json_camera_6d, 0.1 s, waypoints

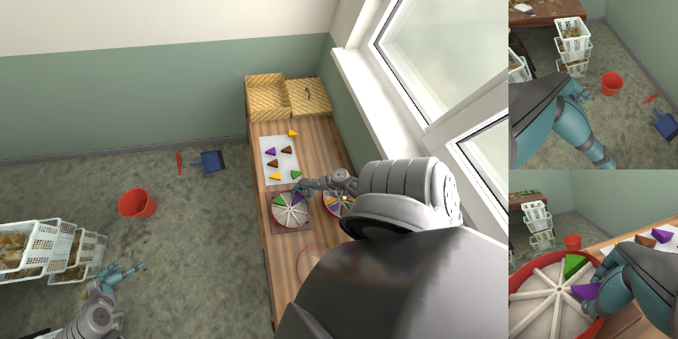R 213 138 883, -36 77 53, -79 -55 26, 16, tips 15 25 124, 15 68 125, 7 44 66, -10 42 60. L -424 322 600, 23 -15 96, 96 -15 -25, 96, tips 15 12 123, 21 -106 124, 4 -106 125, -13 -107 122. Base. Camera 910, 0 -43 -90
{"right": {"position": [0.213, 0.138, 0.883], "rotation": [-0.497, 0.328, -0.804, -0.791, -0.551, 0.265], "gripper": 0.016, "thumb": [0.015, 0.025, 0.124], "index": [0.015, 0.068, 0.125], "middle": [0.007, 0.044, 0.066], "ring": [-0.010, 0.042, 0.060]}, "left": {"position": [-0.424, 0.322, 0.600], "rotation": [-0.176, -0.978, -0.108, 0.958, -0.145, -0.247], "gripper": 0.096, "thumb": [0.015, 0.012, 0.123], "index": [0.021, -0.106, 0.124], "middle": [0.004, -0.106, 0.125], "ring": [-0.013, -0.107, 0.122]}, "base": [0.000, 0.000, 0.000]}

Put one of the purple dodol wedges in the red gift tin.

{"right": {"position": [0.214, 0.140, 0.886], "rotation": [-0.504, 0.324, -0.801, -0.786, -0.557, 0.269], "gripper": 0.021, "thumb": [0.015, 0.021, 0.124], "index": [0.015, 0.072, 0.126], "middle": [0.007, 0.044, 0.067], "ring": [-0.010, 0.042, 0.060]}, "left": {"position": [-0.424, 0.322, 0.600], "rotation": [-0.176, -0.978, -0.108, 0.958, -0.145, -0.248], "gripper": 0.096, "thumb": [0.015, 0.012, 0.123], "index": [0.021, -0.106, 0.124], "middle": [0.004, -0.106, 0.125], "ring": [-0.013, -0.107, 0.122]}, "base": [0.000, 0.000, 0.001]}
